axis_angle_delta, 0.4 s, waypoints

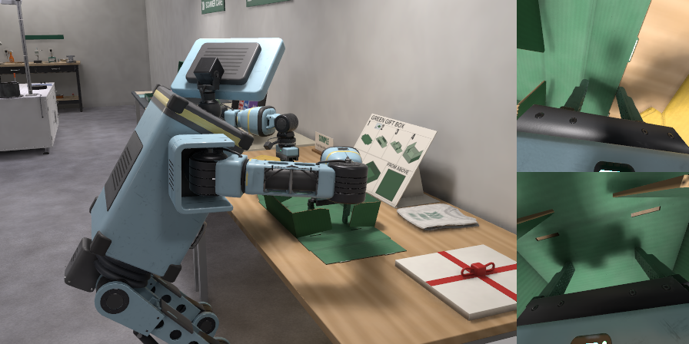R 492 -69 816, 0 14 -99, -100 0 0, 110. L 490 282 866, 0 -6 -100, -2 100 -6, 52. Base. Camera -182 -1409 1404, 30 91 -27, 95 -32 -1

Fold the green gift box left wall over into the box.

right position: 0.0 0.0 -1.6; rotation: 0.08 -0.91 -0.41 0.2
left position: 0.1 -0.9 0.2; rotation: -0.99 0.01 -0.16 1.2; gripper: 5.0
base: 0.1 0.0 0.0
